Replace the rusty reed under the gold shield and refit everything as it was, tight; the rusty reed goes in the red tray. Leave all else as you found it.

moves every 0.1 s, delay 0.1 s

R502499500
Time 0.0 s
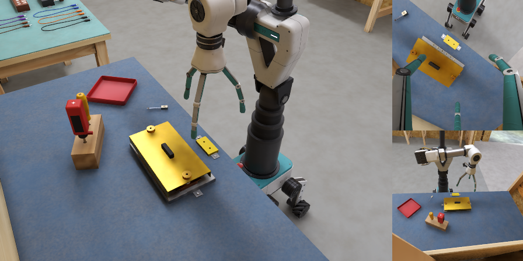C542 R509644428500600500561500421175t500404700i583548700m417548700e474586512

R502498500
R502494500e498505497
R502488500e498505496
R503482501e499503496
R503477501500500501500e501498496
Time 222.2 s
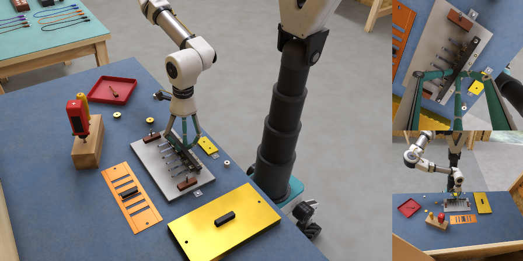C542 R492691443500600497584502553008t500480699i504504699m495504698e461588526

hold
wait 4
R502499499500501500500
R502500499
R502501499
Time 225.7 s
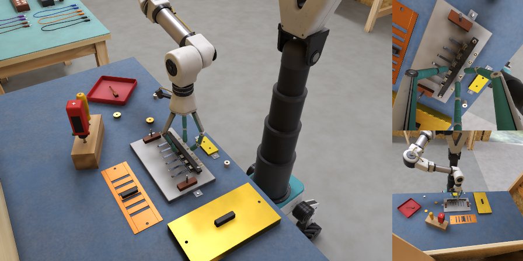C542 R492687443500600496585502552052t500462699i525515699m475515699e460586526

R457449499501508500500t500493500
R444449499501509499500t500499500
R439450498501510499500t500503500
R437449498501510499500t500504500
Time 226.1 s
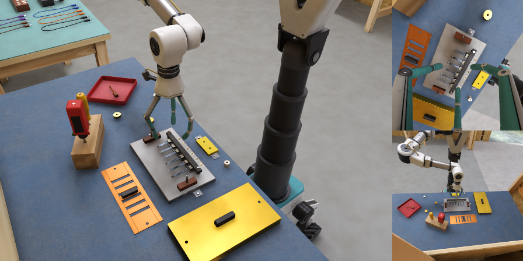C542 R480672443500600497589502545080t500450699i539522699m462523699e457576531

R438449498501510500500t500504500
R438449498501510500500
R438449498501510500500
R437450498501510500500e499475498
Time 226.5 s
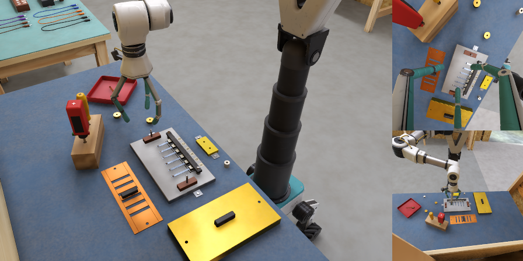C542 R459656443500600497594500534077t500454699i539522699m462523699e456567535

R436452498501510500500
R433458498501510501500
R430465498501510501500
R429476498501510501500
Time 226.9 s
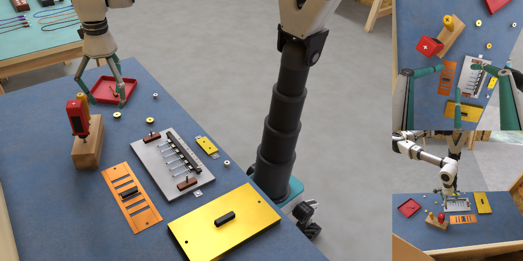C542 R438641443501600498597500524077t500454699i539522699m462523699e456559534

R433489498501510500500
R451503499501508501500e503504476
R471514499501506501500e502506483
R489514500
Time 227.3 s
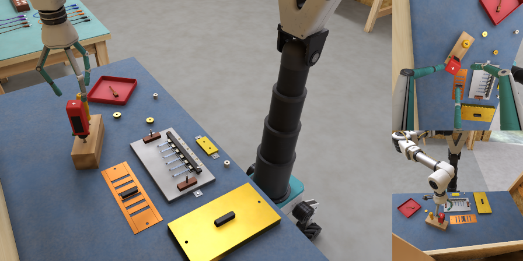C542 R416636442501600499599499513077t500454699i539522699m462523699e457558525

hold
R501502501500501501500
hold
hold
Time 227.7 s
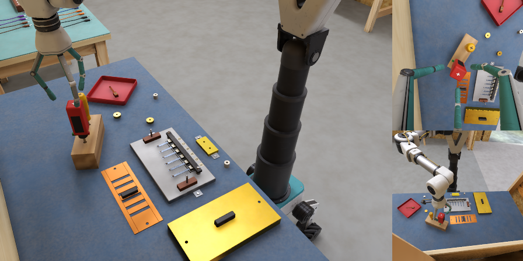C542 R413640442501600500599499510077t500454699i539522699m462523699e457559523

R502499500
hold
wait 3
R505509497
R507520495
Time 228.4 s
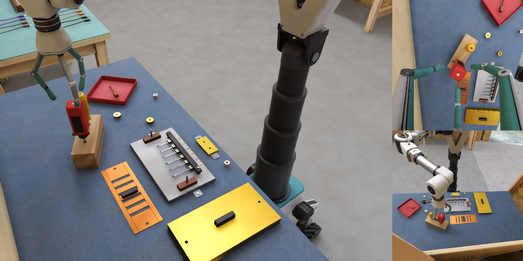C542 R413640443500600500600500510077t500454699i539522699m462523699e457559524

R506537496
R504549498
R502557501500500501500
R501558501e503528491
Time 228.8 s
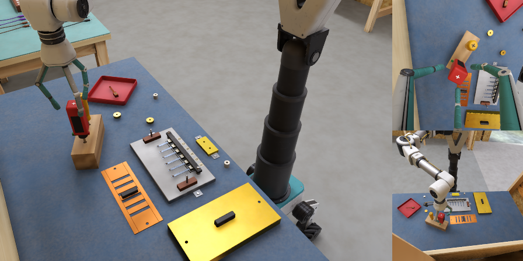C542 R414649441500600500600500510077t500454699i539522699m462523699e457564522

R501551501
R501542501
R502533501
R501525501
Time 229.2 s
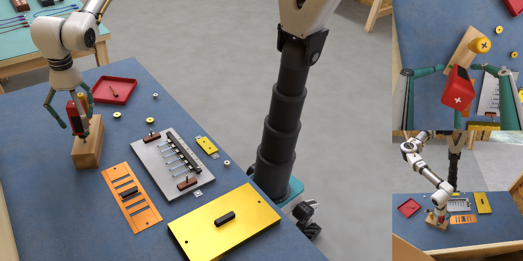C542 R414667442500600500600500510077t500454699i539522699m462523699e458572520

R501516500
hold
R502502500
hold
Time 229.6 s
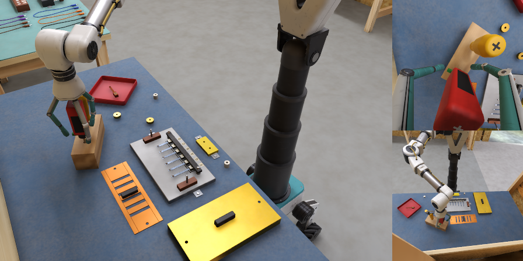C542 R414674442500600500600500510077t500454699i539522699m462523699e459576519

hold
hold
Rt500503500i498499500m502498500
Rt500508500i493496500m507495500
Rt500512500i490494500m510494500
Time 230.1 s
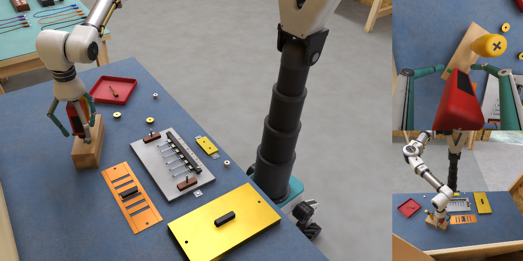C542 R414674442500600500600500510076t500455699i538522699m462522699e459576519

Rt500512500i490494500m510494500
Rt500512500i490494500m510494500
Rt500498500i490494500m510494500
Ri490494500m510494500
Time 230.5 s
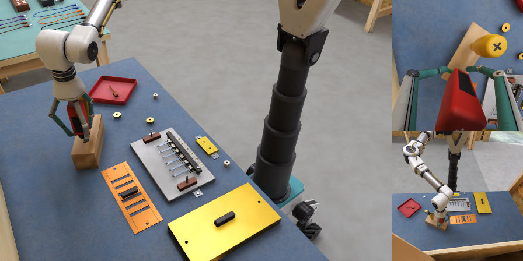C542 R413674442499600500600501510049t500467700i526515699m474515699e459576519

Rt500504499i499500500m501500500
Rt500514498i494497497m506497497
Rt500521495i485492493m516491493
Rt500524494i478487491m523487491
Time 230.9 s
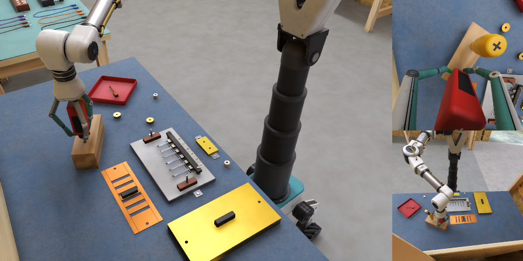C542 R413674442499600500600501510038t500468699i519511699m481511699e459576519

Rt500516495i479489492m521489492
Rt500515496
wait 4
R503496500
hold
hold
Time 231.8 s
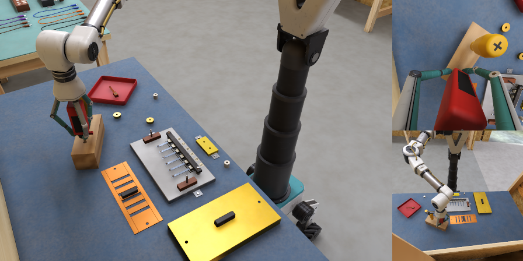C542 R414674442500600500600500510029t500476697i518509698m483509698e459576519

hold
R503495500t500507498i489495496m510495496
R503494500t500501500i500500501m500500501
R502493500t500499500i501500500m499500500
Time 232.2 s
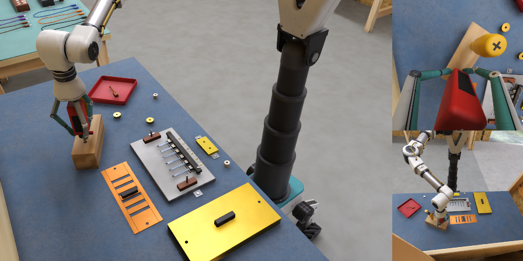C542 R414674442500600500600500510030t500476697i518509698m483509698e459576520

R502492500t500499500i501501500m499501500
R504492500t500498500i501501499m499501499
R505493500t500498500i501501499m499501499
R506493501t500491501i509507500m490507500
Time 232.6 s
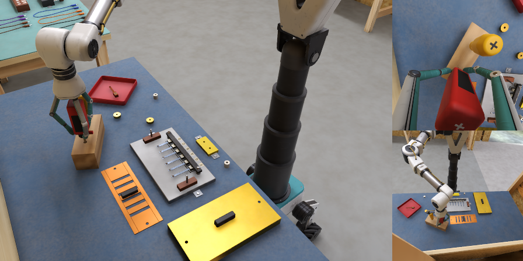C542 R414673442499600500600501510037t500473698i521510698m479510698e459576520

R507493501t500485501i516512500m483512500
R507494501t500481501i522515500m477516500
R506495501t500482501i518511501m482511501
R506496500t500487501
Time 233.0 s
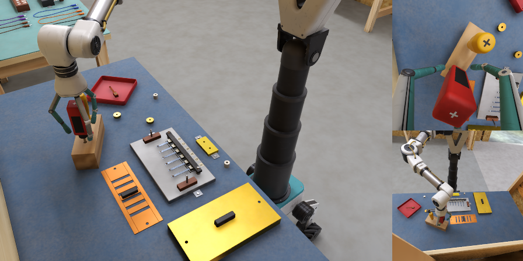C542 R416671442499600500600501510084t500453699i542525699m458525699e458575521

R506495500t500494500
R506495501
R506494501
R506494500
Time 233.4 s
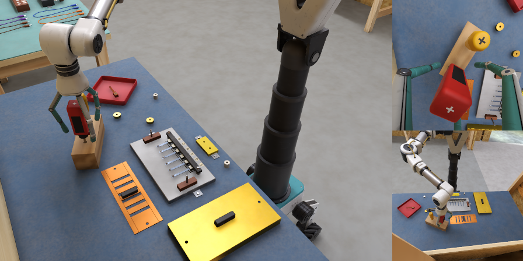C542 R417670442500600500600500510099t500444699i548528699m452528699e458574522

R506494500
R506494500
R506494500
R506494500
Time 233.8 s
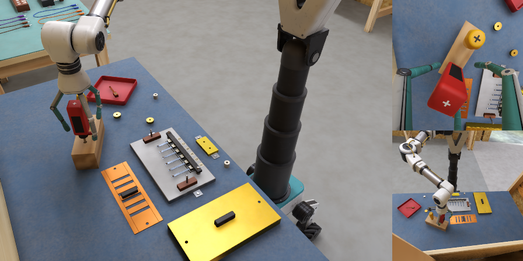C542 R418668442500600500600500510099t500444699i548528699m452528699e458574523

R506495501
hold
hold
hold
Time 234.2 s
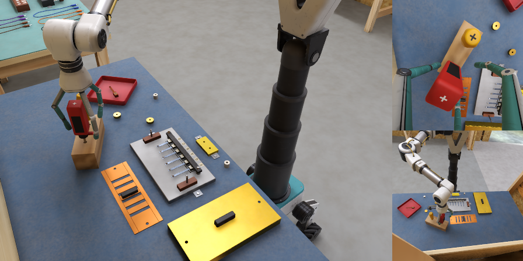C542 R420667442500600500600500510099t500444699i548528699m452528699e458573524

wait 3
R502499500
hold
hold
Rt500505500i496497500m504497500
hold
Rt500505500i496497500m504497500
Rt500505500i496498500m504498500
Rt500505500i496498500m504498500
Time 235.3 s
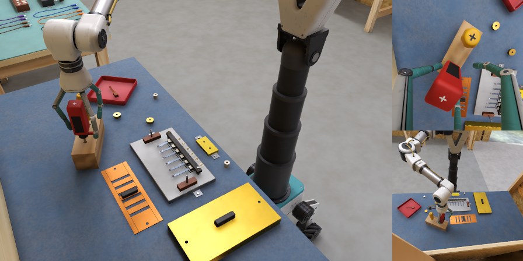C542 R420667442500600500600500510088t500450699i544525699m456525699e458573524

Rt500501500i496498500m504498500
R502499500t500499500i496498500m504498500
Ri496498500m504498500
Ri496498500m504498500
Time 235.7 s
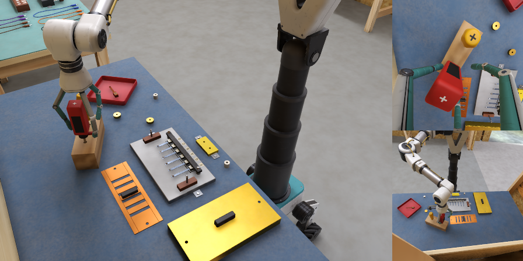C542 R420667442500600500600500510080t500451700i539523699m461523700e458573524

Ri496497500m504497500
Ri496497500m504497500
Ri496498500m504498500
Ri495498500m505498500
